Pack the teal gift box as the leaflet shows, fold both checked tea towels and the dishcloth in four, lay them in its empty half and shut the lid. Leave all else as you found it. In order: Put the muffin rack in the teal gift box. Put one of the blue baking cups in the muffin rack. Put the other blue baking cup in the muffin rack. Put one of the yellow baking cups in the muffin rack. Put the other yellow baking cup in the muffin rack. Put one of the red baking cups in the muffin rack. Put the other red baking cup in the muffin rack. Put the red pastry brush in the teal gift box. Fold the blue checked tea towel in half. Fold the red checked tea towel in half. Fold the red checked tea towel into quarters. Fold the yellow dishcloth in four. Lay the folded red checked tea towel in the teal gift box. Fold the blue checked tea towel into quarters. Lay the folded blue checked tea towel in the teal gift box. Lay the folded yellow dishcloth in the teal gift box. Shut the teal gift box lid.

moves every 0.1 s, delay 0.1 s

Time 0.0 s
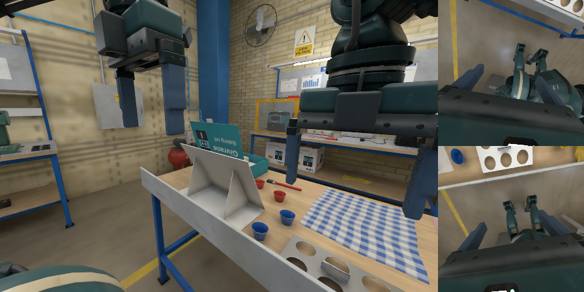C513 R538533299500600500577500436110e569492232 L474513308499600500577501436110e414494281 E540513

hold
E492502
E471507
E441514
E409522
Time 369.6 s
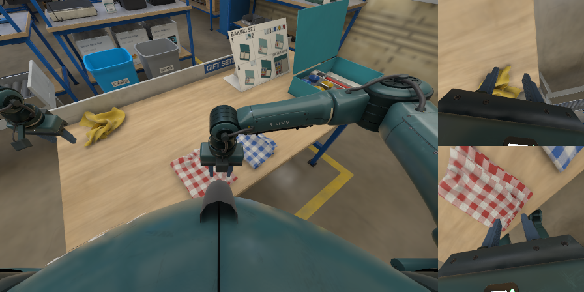C551 R499621311497600499600503503042e575551310 L362614339484596522401486494051e367546253 E500552

E572490
E601486
E617484
E615484
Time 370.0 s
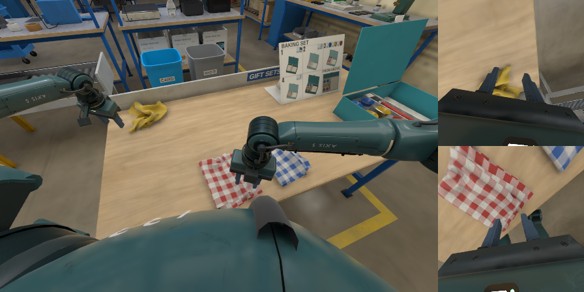C549 R524622306497600500596503472042e596551282 L402615375492596526404486524051e381547292 E518549

E594487
E560491
hold
hold
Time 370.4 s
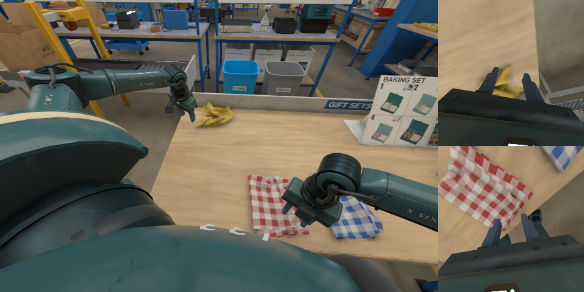C546 R552623290497600501578503437042e609553240 L466617401503596527421486559051e414548332 E541546

hold
hold
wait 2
L502504505499502499497
L505508510498505498494
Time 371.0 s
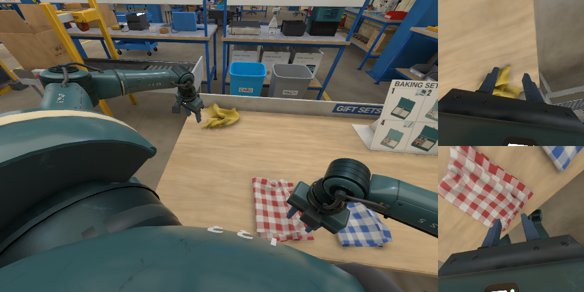C546 R553623289497600501577503436042e609553239 L468617401503596527422486560051e415548333 E541546

L507513515497507496500
L508516517497508495497
L509518516497509495500
L509519514497509496500
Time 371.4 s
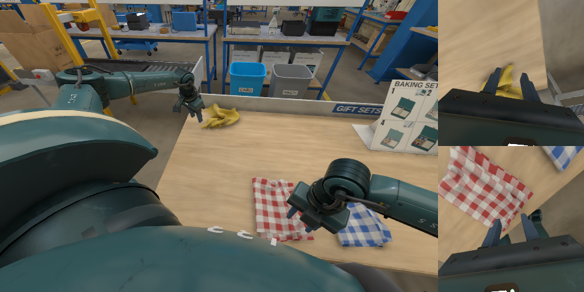C546 R553623289497600501577503436042e609553239 L471623408512597521428493569042e423552338 E541546

L508520513497508496500
L507522511498506497497
L506523510499504498500
L506522509
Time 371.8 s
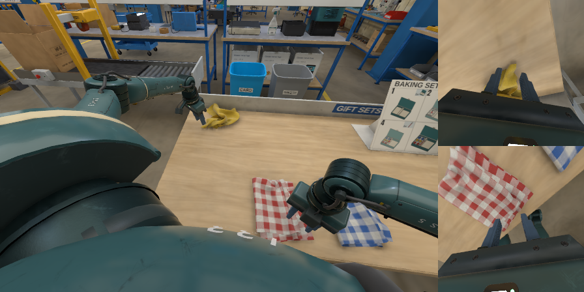C546 R553623289497600501577503436042e609553239 L475632413519597515436500577039e433558341 E541546

L504519506
L502513503
L501507501
hold
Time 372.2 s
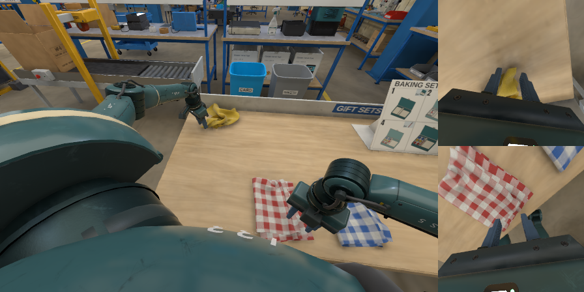C546 R553623289497600501577503436042e609553239 L476639415519597515437501578039e438561342 E541546

hold
hold
L500500501
L501502502
L502503502
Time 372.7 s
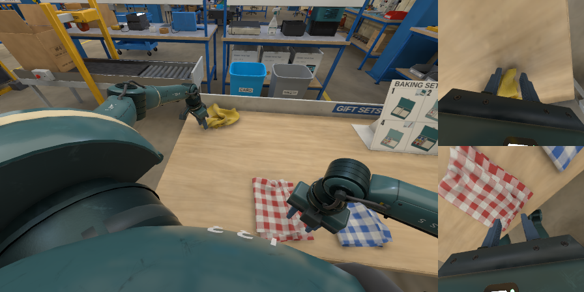C546 R553623289497600501577503436042e609553239 L476640415519597515437500578039e439561342 E541546

L502504501500499501500
L501504501
L500504501
L500505500
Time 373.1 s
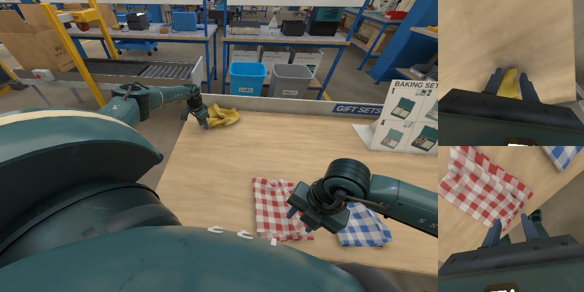C546 R553623289497600501577503436042e609553239 L477641416518597515436500577039e441562342 E541546

L500505500
L500504500
L500500500
hold
